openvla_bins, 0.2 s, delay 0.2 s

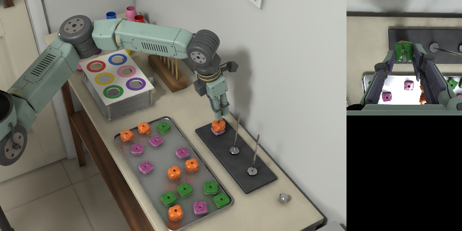R 130 -23 1339, 22 61 76, 48 61 -62, 34. Base. Camera 1049, -1 -71 -70

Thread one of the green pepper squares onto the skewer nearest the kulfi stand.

127 131 131 128 128 128 67 128 128 128
